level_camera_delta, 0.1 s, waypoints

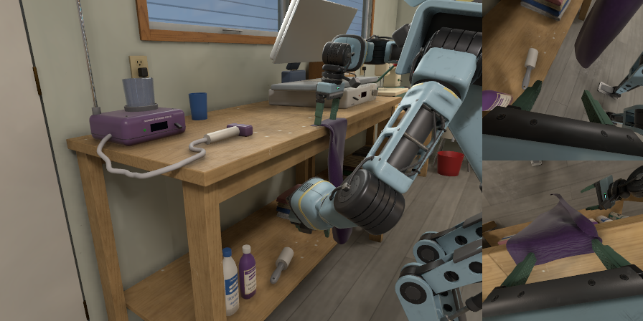R 278 189 1092, -11 99 9, -62 0 -78, 108. L 216 533 959, 28 78 56, 89 1 -46, 78. Camera 1064, -1 28 96, 100 4 0

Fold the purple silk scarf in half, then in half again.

R498503498499500500501 L500500500500500499500
